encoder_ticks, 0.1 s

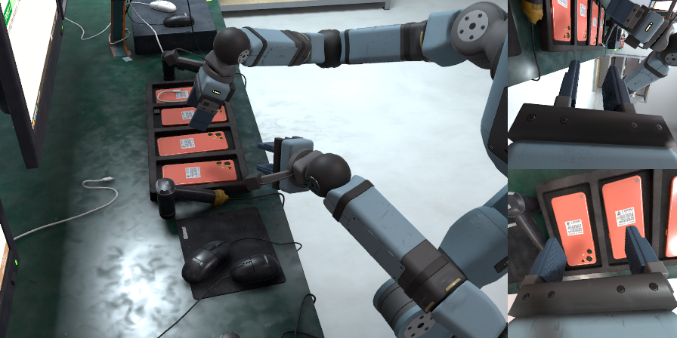R joints 34 61 -20 106 -128 92 40, 601 -529 149, 43 -14 -89, -31 -95 0, 78. L joints 61 -4 -70 83 -118 36 68, 549 -297 167, 16 -93 -34, -22 -37 90, 32. Torso joints 187. Camera 1002 505 858, -37 -70 -62, -89 46 1
2431,2740,1825,3254,592,3096,2500,78,2742,2003,1256,2994,708,2459,2827,32,187

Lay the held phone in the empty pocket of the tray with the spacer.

done
